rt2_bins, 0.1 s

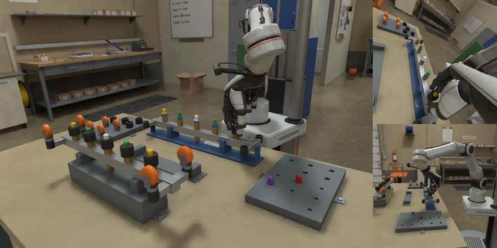R 490 278 106, 0 1 -100, -48 -88 -1, 36, tips 21 38 177, 34 95 178, 8 95 178, -14 58 90, -31 56 81. Base. Camera 1085 815 402, -56 -76 -33, -79 61 -5

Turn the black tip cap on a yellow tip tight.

0 128 128 128 128 128 168 188 128 128 128 128 128 128 128 128 128 128 128 129 128 128 130 128 128 128
